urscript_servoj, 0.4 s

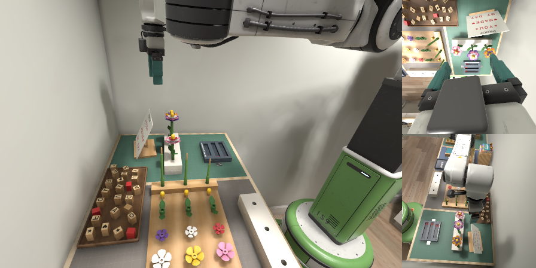R joints -4 87 84 108 91 97 76, 725 -351 351, 0 0 -100, 0 -100 0, 94. Torso joints 570. Base. Camera 813 305 508, -34 -80 -49, -94 34 8
servoj([-0.0757, 1.5224, 1.4617, 1.8888, 1.5821, 1.6889, 1.3317])
rq_move(0)
set_torso([0.570])
set_base([0.000, 0.000, 0.0000])

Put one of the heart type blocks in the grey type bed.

servoj([-0.0761, 1.5226, 1.4617, 1.8899, 1.5822, 1.6890, 1.3311])
set_base([0.019, -0.015, 0.0184])
